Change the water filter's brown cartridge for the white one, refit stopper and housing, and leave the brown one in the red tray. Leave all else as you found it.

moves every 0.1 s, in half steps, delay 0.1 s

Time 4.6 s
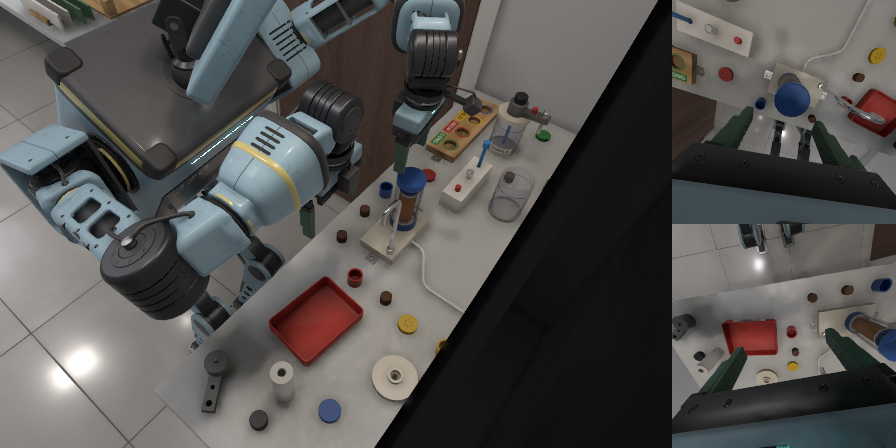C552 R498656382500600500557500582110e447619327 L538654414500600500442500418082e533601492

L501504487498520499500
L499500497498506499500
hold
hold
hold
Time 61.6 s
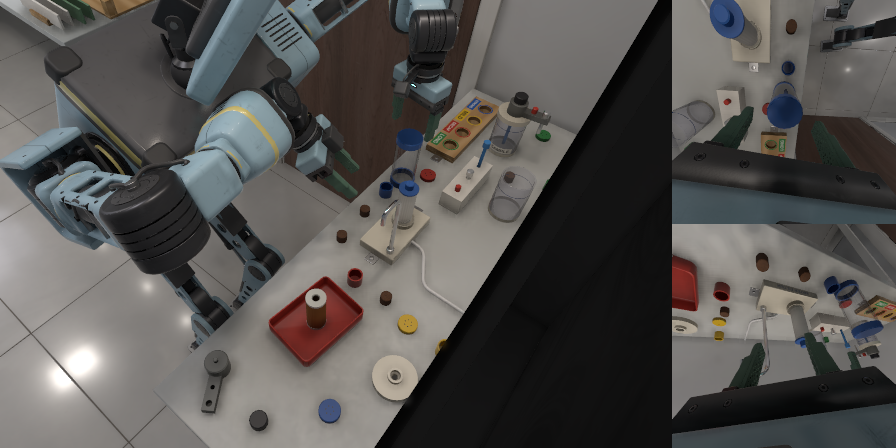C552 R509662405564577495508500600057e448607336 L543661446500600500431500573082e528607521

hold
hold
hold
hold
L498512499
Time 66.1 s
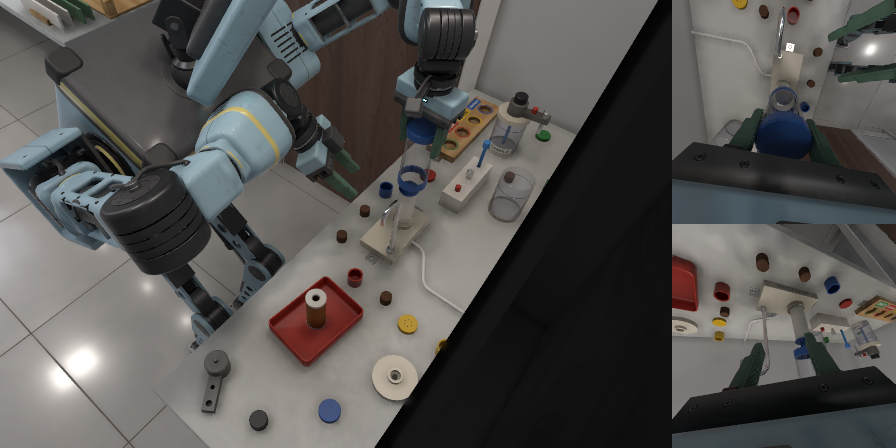C552 R510662404564577495508500600057e448607336 L540642410500600500426500567057e533601486

hold
hold
hold
L498512499
L497526496497500501500
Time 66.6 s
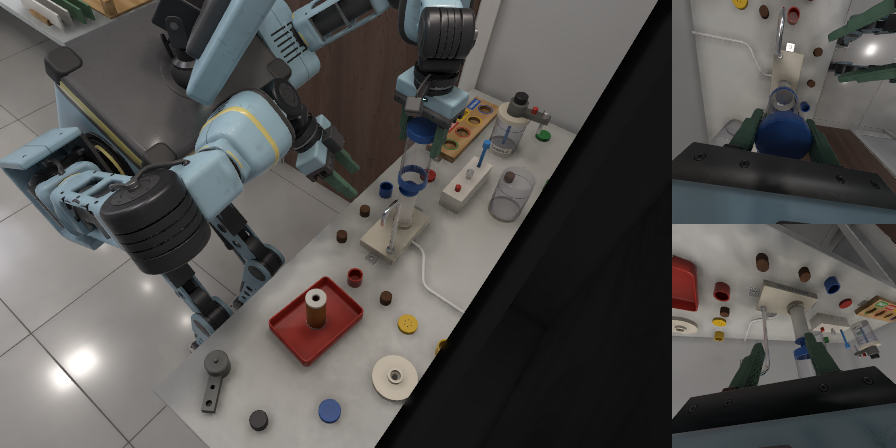C552 R509662405564577495508500600057e448607336 L540643410500600500426500567057e533601486

L497546496
L498562499
L500574500e517530506
L500578500e518534504
L500572500e515530500
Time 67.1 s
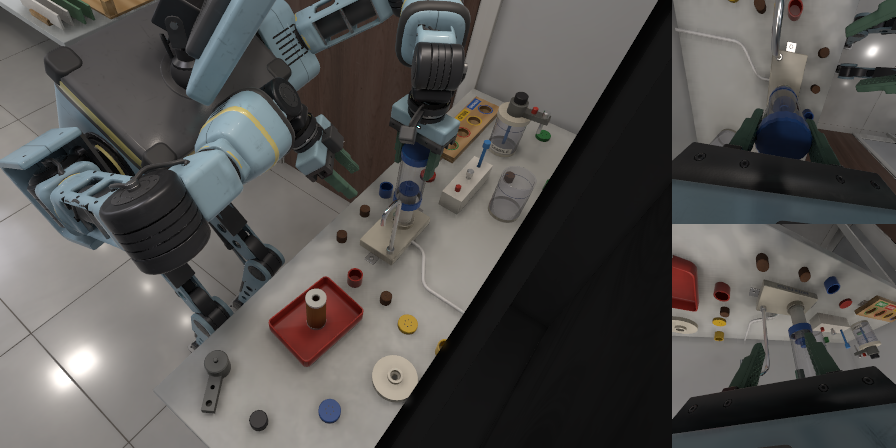C552 R509662405564577495508500600057e448607336 L539659410499600499426500567057e536606487

L499560502
L497540501
L500524500
L500516500
L500512500
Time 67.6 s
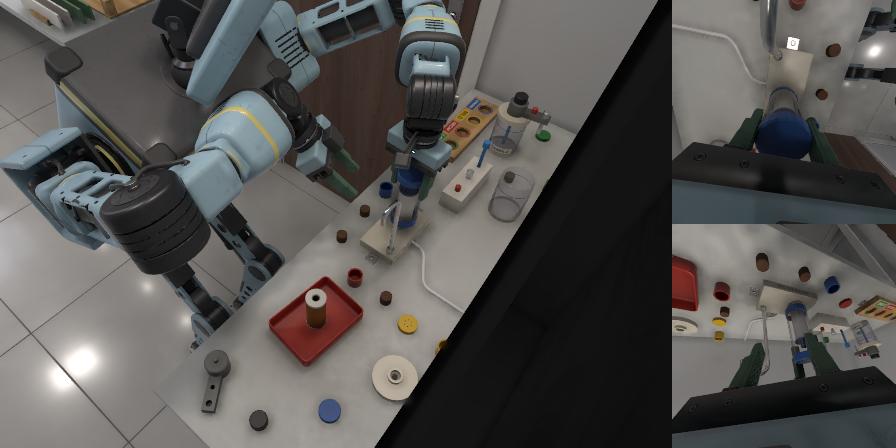C552 R509662405564577495508500600057e448607336 L539671410499600499426500567057e539611487

L500506500
hold
hold
L498506499500524500500
L498506499500552500500
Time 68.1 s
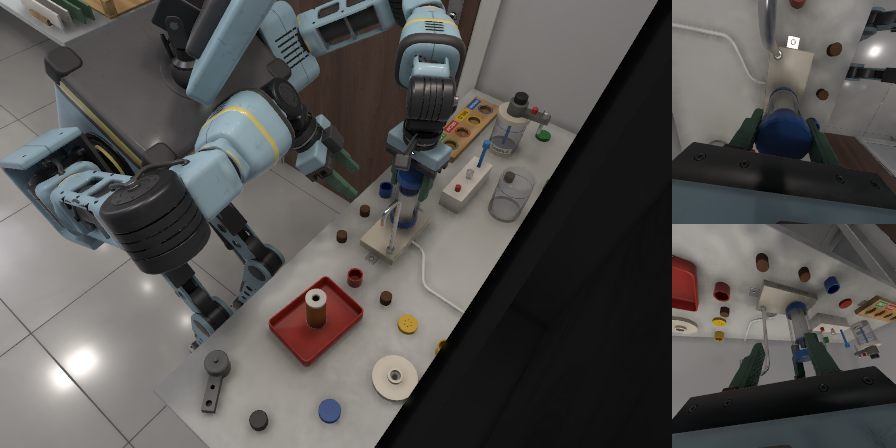C552 R509662405564577495508500600057e448607336 L539672410499600499427500568057e539612488

L498506499500582500500e509520500
L497506501497604501500
L497506501497612501500
L497506501497614501500e509524500
L498506499497614501500
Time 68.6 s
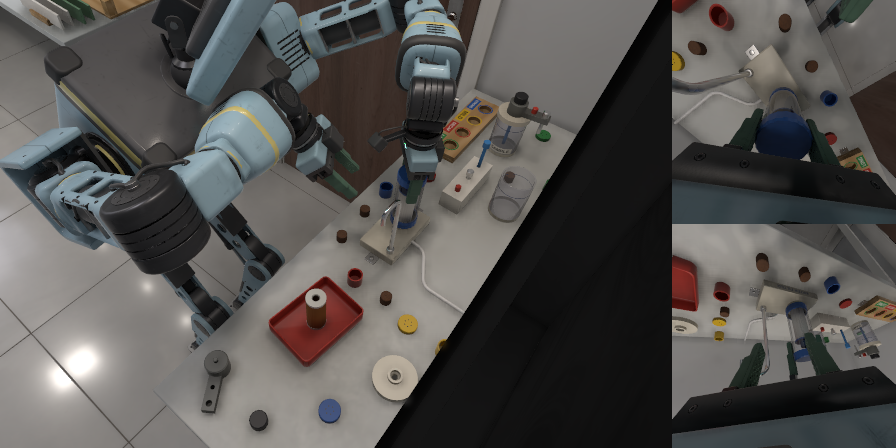C552 R509662405564577495508500600057e448607336 L539672411499600500504500600057e541615488

L500506500497616501500e509524500
L500504500497616501500
L500504500497616501500e507522503
L500504500496614503500
L500504500496616503500
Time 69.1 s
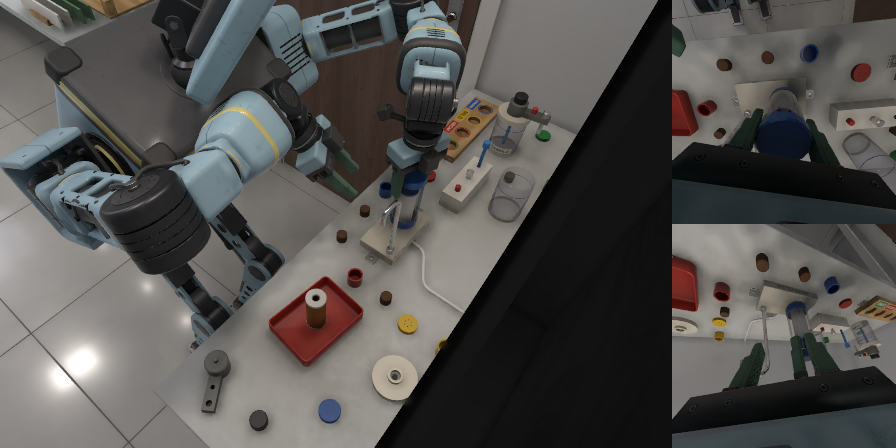C552 R509662405564577495508500600057e448607336 L540672411500600502589499545057e542620487

L501504498498618504500e506520501
L501504498498616504500
L501504498498616504500e505520503
L501504498498614504500
L501504498499616502500e505520498
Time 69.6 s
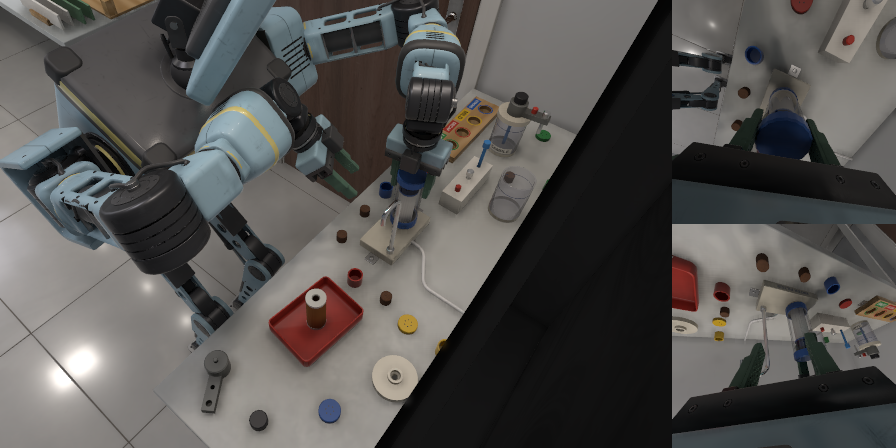C552 R509662405564577495508500600057e448607336 L540672411501600501582500442057e544624487

L501504498501616503500
L501504498501616503500
L499504497499614502500e504516497
L499504497500614500500
L499504497500612500500
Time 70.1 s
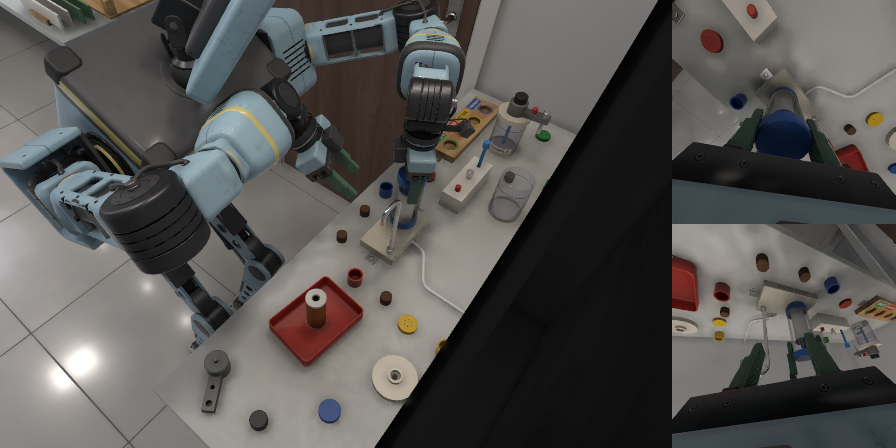C552 R509662405564577495508500600057e448607336 L540672410502600500488500401057e545628487

L499504497500590500500
L499504497500566500500e499496502
L499502497500536500500
L501502498500512500500
hold
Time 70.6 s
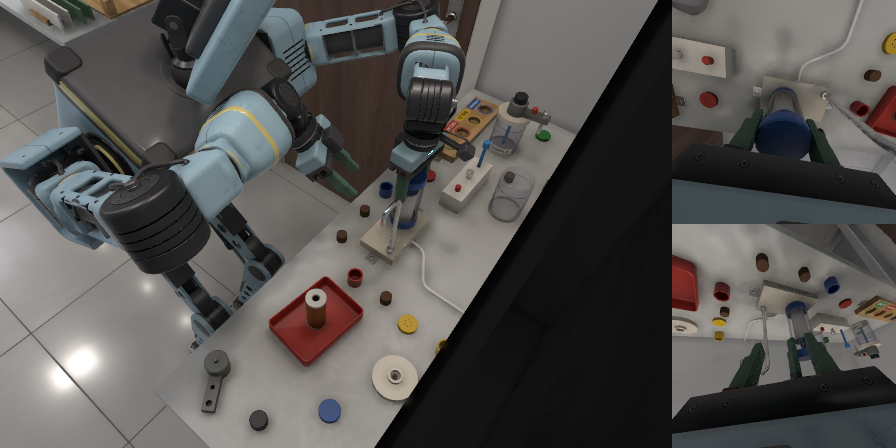C552 R509662405564577495508500600057e448607336 L540672410501600500433501426057e545628487

hold
L500500500
hold
R500500500
hold
